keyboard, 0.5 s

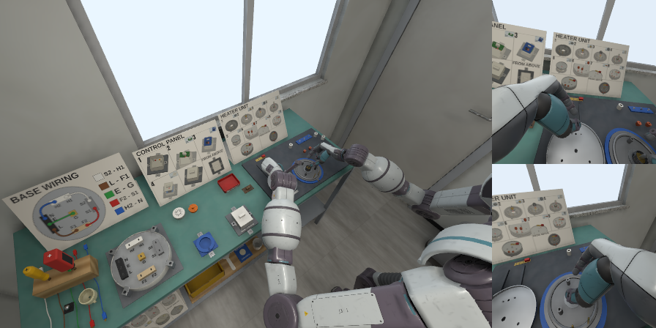R 390 945 802, -57 82 -2, -3 0 100, 21, tips 21 29 153, 23 87 155, 8 54 93. L 189 904 711, 41 76 49, 76 0 -64, 2, tips 21 -42 153, 24 -74 155, 9 -54 92. Base. Camera 1034, 3 78 63, 100 -3 0

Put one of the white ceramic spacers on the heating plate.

R> a15 r5 w105 i1 e8 j6 x1
